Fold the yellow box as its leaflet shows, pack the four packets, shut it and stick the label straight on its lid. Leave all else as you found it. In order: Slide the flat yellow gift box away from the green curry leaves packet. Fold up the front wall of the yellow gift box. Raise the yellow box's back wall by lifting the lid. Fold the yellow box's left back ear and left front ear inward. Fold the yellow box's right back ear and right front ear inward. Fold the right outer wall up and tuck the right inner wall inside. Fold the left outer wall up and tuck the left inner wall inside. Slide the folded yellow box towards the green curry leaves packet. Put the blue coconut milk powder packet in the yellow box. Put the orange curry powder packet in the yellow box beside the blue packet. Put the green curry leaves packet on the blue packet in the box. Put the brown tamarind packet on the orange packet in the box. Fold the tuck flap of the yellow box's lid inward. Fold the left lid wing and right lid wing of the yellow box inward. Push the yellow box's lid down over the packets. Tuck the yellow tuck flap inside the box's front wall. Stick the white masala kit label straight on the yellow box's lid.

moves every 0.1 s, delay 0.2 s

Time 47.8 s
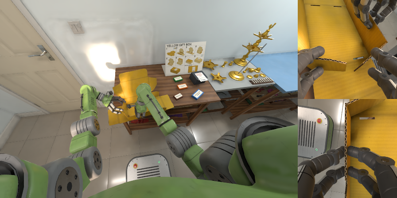C555 R481666332484597483469511594000t518493646i518506646m482506645r482493645e531610275 L449664346583555489500479402070t518543647i518458647m482452646r482543647e427615285 E492555

L510504493504480494500m500512500
L510504495505483494500
L508505497507490494500i500495499m500510500
L507505499509495495500
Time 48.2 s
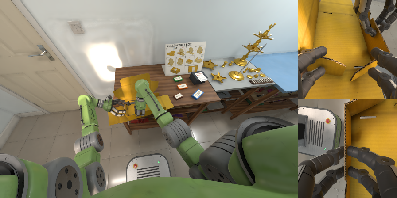C555 R481666333485596478469517594000t518493646i518506646m482506645r482493646e529607280 L452665345586548514523487404067t518543647i518460647m482456646r482544647e433626269 E492555

L507506500510496496500i500495500r500499500
L506505500508496496500i500495500r500498500
L504503499504498498500m500505501
Li500496500r500498500
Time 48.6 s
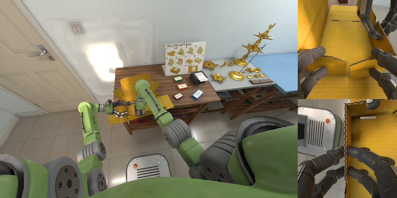C555 R481666333485596478469517594000t518493646i518506646m482506645r482493645e529607280 L454667345588541524527499404070t518543647i518458646m482461646r482544646e435630263 E492555

Li500496500m500503501
Lm500502501r500498501
R499499501499502501500 L502501503499501499500m500501501
R497499503499504501500 L501501508499503499500t500499500m500499500r500497501
